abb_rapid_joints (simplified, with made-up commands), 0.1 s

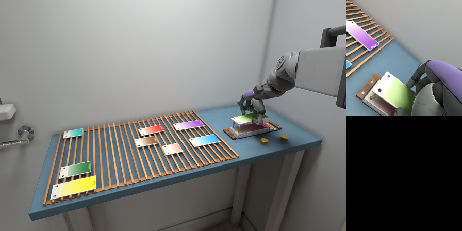R joints 25 77 140 22 -45 -36, 710 -238 56, 0 1 -100, 100 1 0, 19, tips 17 21 105, 17 75 105, 6 35 83, -8 30 74, -18 32 66. Torso joints 692. Base. Camera 192 208 396, 84 -29 -45, -33 -94 -1
MoveAbsJ [25.0,77.3,140.0,21.9,-45.3,-36.3], v10, fine, tool0;
g_MoveTo 19.0;
Set_thumb [16.7,21.1,105.4];
Set_index [16.5,75.4,105.3];
Set_middle [6.3,34.8,82.6];
Set_ring [-8.3,30.2,74.4];
Set_little [-17.5,31.9,66.5];
Set_torso [692.3];
Set_base [0.0,0.0,0.0];

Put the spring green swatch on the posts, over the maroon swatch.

MoveAbsJ [25.0,76.9,141.8,22.1,-45.0,-36.5], v80, fine, tool0;
g_MoveTo 16.2;
Set_thumb [16.7,23.0,105.1];
Set_index [16.7,73.4,104.9];
Set_middle [6.2,35.0,83.3];
Set_ring [-8.4,30.0,73.5];
Set_little [-16.9,32.1,66.8];
Set_base [0.2,0.0,0.0];
